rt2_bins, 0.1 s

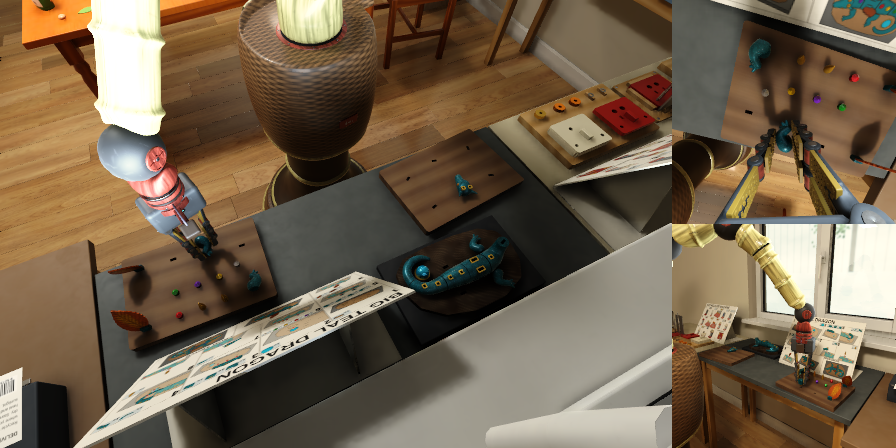R 369 -489 58, 0 1 -100, 13 -99 -1, 24. Camera 806 -441 694, -43 27 -86, 56 83 -2

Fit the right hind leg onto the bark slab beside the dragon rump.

0 129 130 130 128 128 128 226
